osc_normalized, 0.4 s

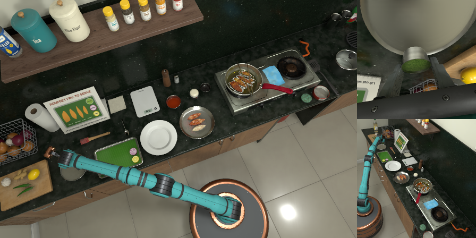R 608 956 67, 30 44 -85, -82 57 0, 50. Base. Camera 76 264 1498, 39 -5 -92, -25 -97 -6

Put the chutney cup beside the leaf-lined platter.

[-0.011, -0.250, 0.617, -0.003, 0.004, -0.038, 0.13, 0.000, 0.000, 0.000]
